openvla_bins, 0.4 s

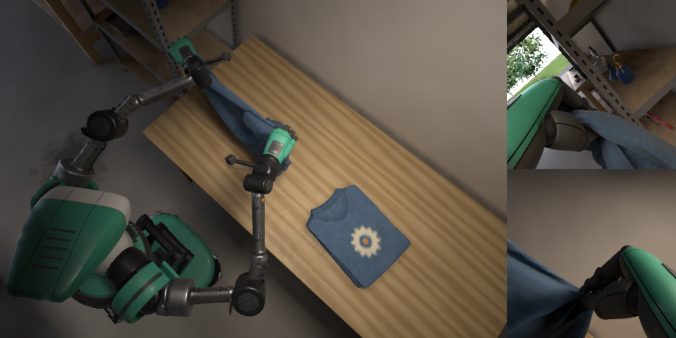R 89 -110 959, 27 -28 92, 35 -86 -36, 0, tips 14 41 125, 22 51 126, 4 51 126, -13 47 121, -27 49 109. L -234 -399 1052, -23 -12 96, 43 87 22, 0, tips 17 -40 125, 22 -53 126, 4 -47 125, -12 -47 122, -28 -49 109. Base. Camera 2077, 0 -31 -95

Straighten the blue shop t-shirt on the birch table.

135 122 118 133 129 129 0 128 128 128 128 128 128 128 128 128 128 128 128 128 128 128 134 123 117 130 127 128 0 128 128 128 128 128 128 128 128 128 128 128 128 128 128 128 128 128 128
